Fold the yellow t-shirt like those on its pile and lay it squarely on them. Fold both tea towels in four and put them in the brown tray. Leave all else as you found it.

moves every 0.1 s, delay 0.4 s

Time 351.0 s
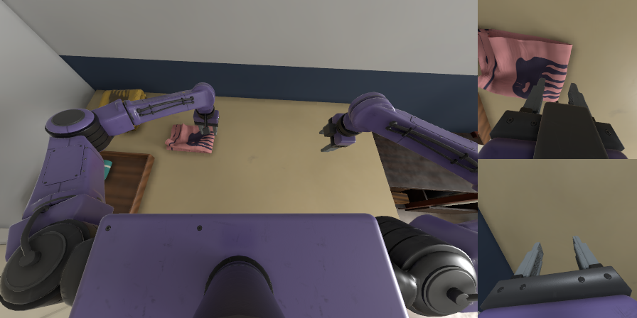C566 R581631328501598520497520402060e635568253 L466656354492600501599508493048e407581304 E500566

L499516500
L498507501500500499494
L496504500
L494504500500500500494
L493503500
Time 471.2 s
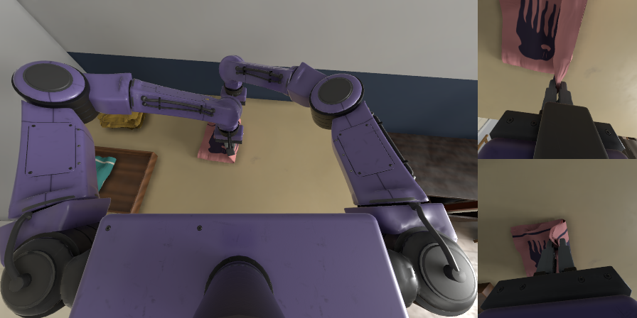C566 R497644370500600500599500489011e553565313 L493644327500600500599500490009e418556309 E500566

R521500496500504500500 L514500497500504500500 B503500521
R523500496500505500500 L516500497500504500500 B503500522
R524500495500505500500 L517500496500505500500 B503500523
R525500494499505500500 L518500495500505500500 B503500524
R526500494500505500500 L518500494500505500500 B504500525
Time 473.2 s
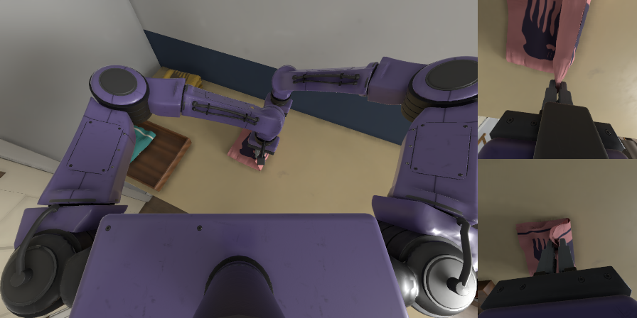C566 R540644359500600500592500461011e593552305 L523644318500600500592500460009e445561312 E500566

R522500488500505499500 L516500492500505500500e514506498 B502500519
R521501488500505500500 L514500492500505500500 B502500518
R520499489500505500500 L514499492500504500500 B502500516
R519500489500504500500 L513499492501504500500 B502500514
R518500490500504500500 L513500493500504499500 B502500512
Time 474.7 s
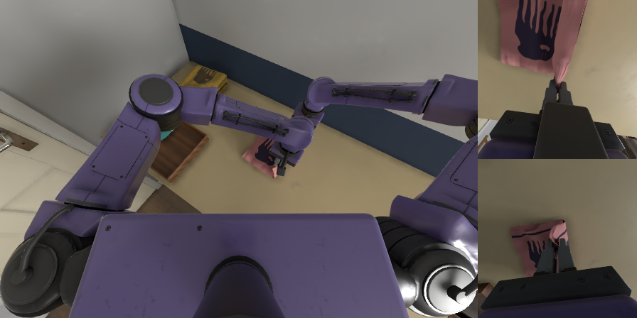C566 R564644346500600500583500444011e612549290 L540644310500600500583500444009e461564310 E500566

hold
R500500500
hold
hold
R494501504499500499500 L494501504499500498500
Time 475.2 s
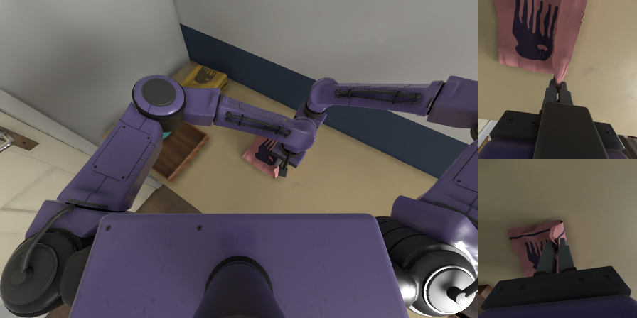C566 R566644345500600500582499443011e613549289 L542644309500600500582500443009e462564309 E500566

R487503508498500497500 L487503509498500497500
R479506514497500495500 L478505515497500495500
R473509517496500494500 L472508518496500494500
R471512519496500494500 L470510520495500493500e460515508
R472513518496500493500 L470512519494500493500e459518506
R474516518496500493500 L472515519495500494500
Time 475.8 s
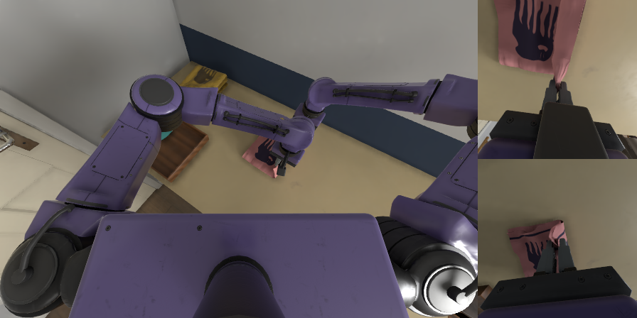C566 R564644346501600499582498443011e610549292 L540644310502600499582498443009e459564310 E500566

R475519517496500493500 L473518518495500494500
R476521516496500494500 L475520517496500494500
R477523515496500494500 L475522517496500493500e467522497
R478525514496500494500 L476524516496500493500e472524496
R479526514497500495500 L478525514496500494500e474526494
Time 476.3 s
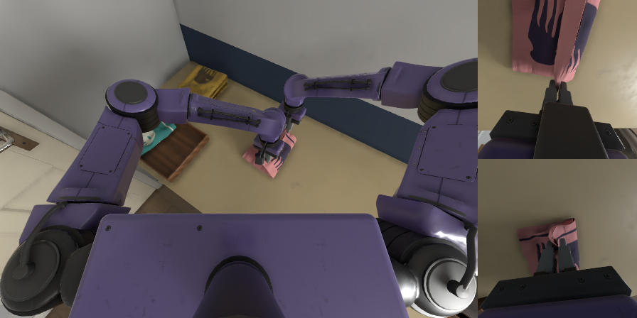C566 R553650354512599492582486444011e594551304 L528649318511599492582486444009e443569313 E500566

R482523512498500496500 L482523512497500495500e482519495
R486519509498500497500 L485520510498500496500e485516495
R491514506499500497500 L489515507
R493511504 L492510505499500498500
R496506502500500499500 L496506503
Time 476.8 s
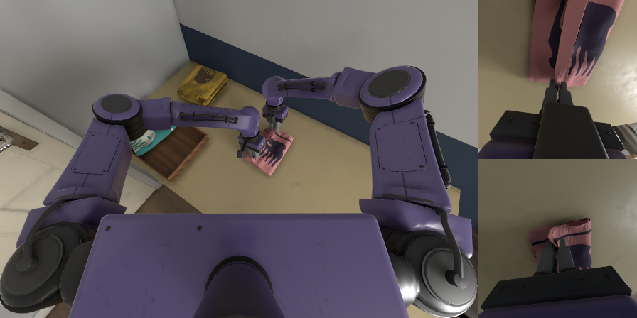C566 R542661361521597485579474445011e573564313 L517660326521597485579474445009e428580311 E500566

hold
hold
R500500500
hold
hold
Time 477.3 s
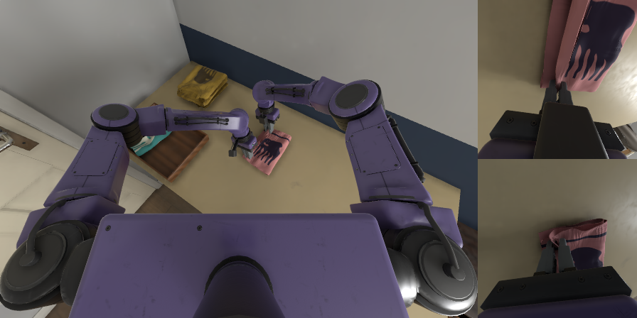C566 R539666363524596483579471446011e566570314 L513665329525596484578471445009e425583310 E500566

R501502500 L500502500
R501504500 L500504500
R502506500 L501507500
R502505500500500500510 L501507500500500500510
L501505500500500500503
R501502500
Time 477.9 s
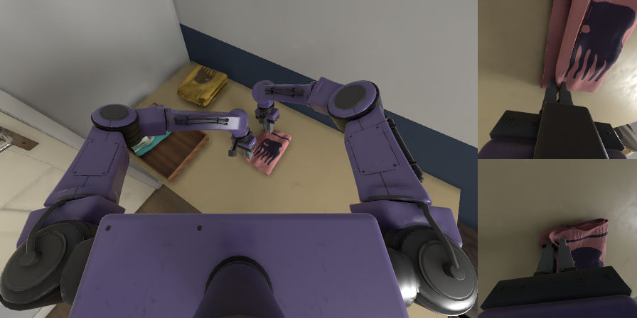C566 R539666363524596483579471446011e566570314 L513665329525596484578470445009e426584310 E500566

R500501500500500500492
hold
hold
R500500500500500500512 L500500500500500500510
hold
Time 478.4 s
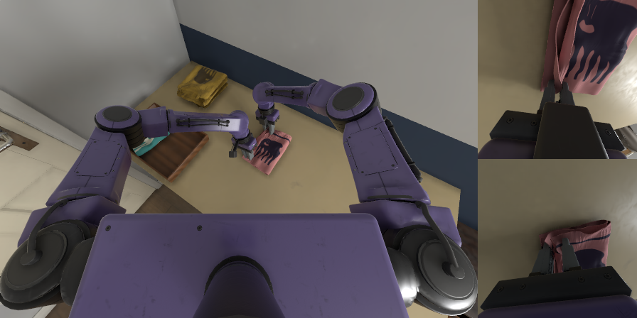C566 R539668363524596483579471446021e566571313 L513667329525596484578470445014e426585310 E500566

hold
hold
L499500500
R496499502501500501500 L496499502500500501500
R493499504502500503500 L492499505501500502500
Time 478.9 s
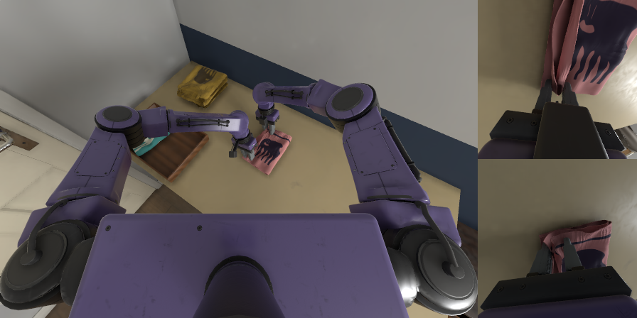C566 R539668363524596483579471446026e566572313 L513668329525595484578470446024e426585310 E500566

R490498506503500504500 L489498507
R489498507503500505500 L488499508501500502500
R489498507503500505500 L489498508501500502500
R488498508503500505500 L489498509502500503500e495498499
R488497508504500505500 L488496509502500503500
R488495508505500506500 L487495509502500503500
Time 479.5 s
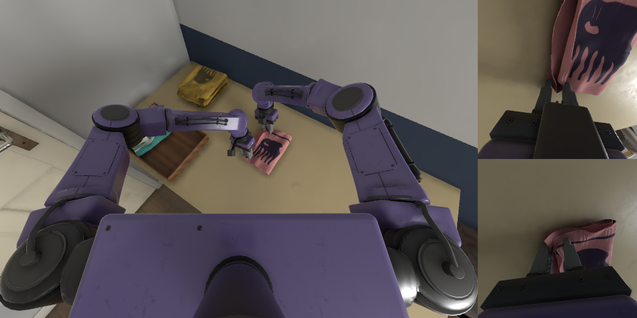C566 R536668365521597486580475445026e566571313 L510667331523596484579472445024e425583310 E500566

R487493509505500507500 L486494510502500503500
R488491507505500507503 L486492509503500504505
R494480502505500507500e520484498 L489482505503500505500
R501468494505500507500 L492470500504500506505
R507458488505500507500 L496460495505500507500e497471502
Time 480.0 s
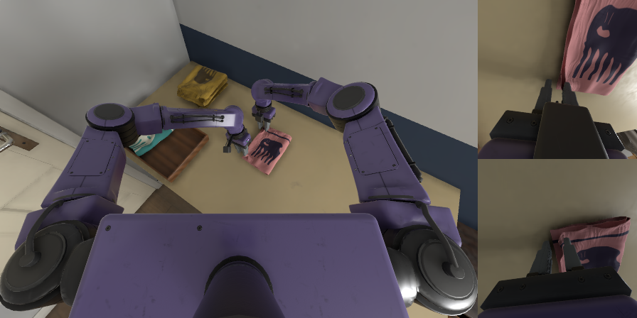C566 R531666369512599492581485444026e566570313 L505666335519597487580477445024e423582310 E500566

R508457485504500507500 L497459493505500507500
R506470489 L498471494
R503485494501500502500
L499497500
hold
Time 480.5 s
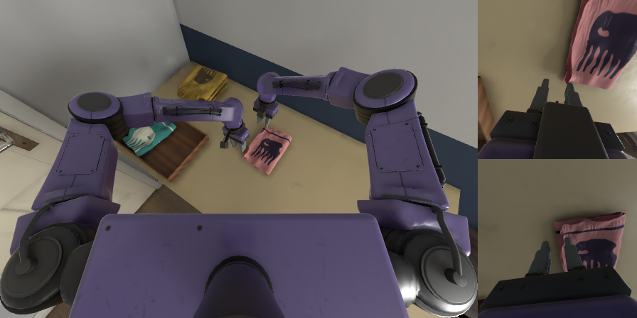C566 R531656367503600498582497443029e575562312 L501656335511599493581486444034e421574310 E500566

hold
hold
hold
L501500499
L501500499
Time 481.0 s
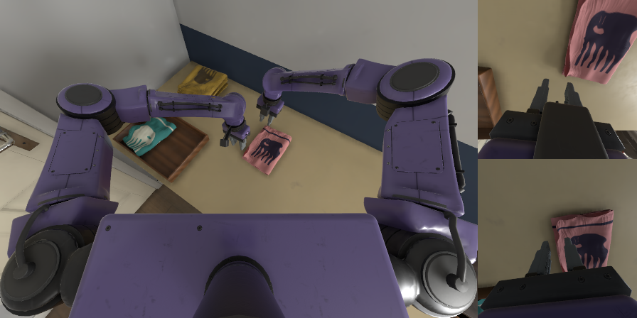C566 R532650365500600500582500443029e582556310 L501650334509599494582490443034e421569310 E500566

hold
hold
hold
hold
hold
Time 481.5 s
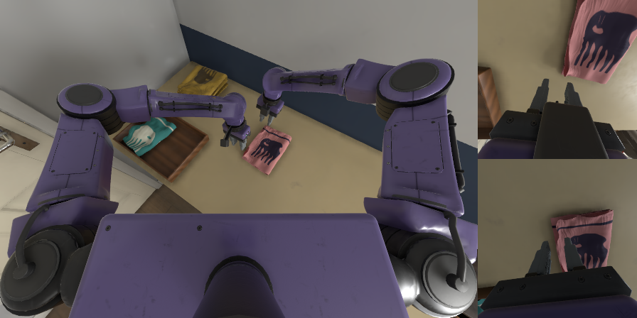C566 R532650365500600500582500443029e581556310 L501650334509599494582490443034e421569311 E500566

R507496495500503500500 L502501499501504501500
R515491489500507500500 L504502497502508501503
R526484482500511500500 L507504495503514502500
R532480478500514500500 L509504493503517502500e509506502
R536479475500516500500 L510505493503520503500
R537479474500517500500e536480475 L510504493504520502500
